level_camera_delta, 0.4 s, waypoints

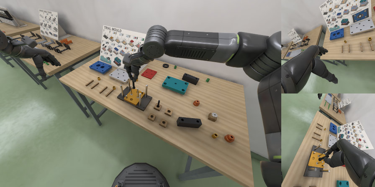R -37 326 394, 0 100 0, -70 0 72, 0, tips 15 36 124, 16 55 126, 6 45 63, -10 43 56, -22 42 51. L -439 303 426, 0 100 0, 1 0 -100, 96, tips 15 12 123, 21 -106 124, 4 -106 125, -13 -107 122, -28 -104 102. Base. Head 0 46. Camera 527, 0 74 67, 100 0 0

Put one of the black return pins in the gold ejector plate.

R481555507501500501500t501512496i502488496m500500500r500500500l501499500 L501500500 B500500500
